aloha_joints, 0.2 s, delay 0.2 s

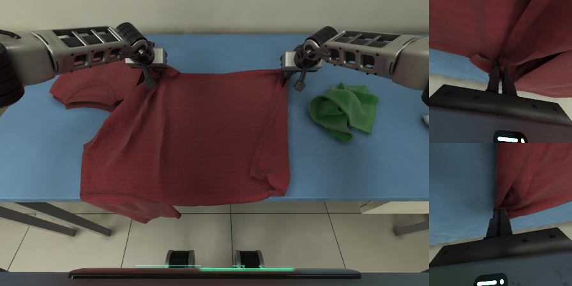R joints 80 27 -106 47 -103 37 -147, 699 -261 829, 58 0 -82, 0 100 0, 3. L joints 81 22 -104 51 -113 40 -135, 703 202 843, 61 0 -79, 1 100 0, 8. Torso joints 399. Base. Head 0 56. Camera 111 0 1260, 56 0 -83, 0 -100 0
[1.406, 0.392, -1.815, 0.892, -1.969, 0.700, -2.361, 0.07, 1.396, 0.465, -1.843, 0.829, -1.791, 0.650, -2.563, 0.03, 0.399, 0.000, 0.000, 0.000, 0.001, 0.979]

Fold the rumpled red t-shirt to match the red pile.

[1.381, 0.369, -1.816, 0.845, -1.973, 0.669, -2.370, 0.05, 1.380, 0.452, -1.842, 0.802, -1.795, 0.626, -2.565, 0.05, 0.399, 0.000, 0.000, 0.000, 0.002, 0.979]
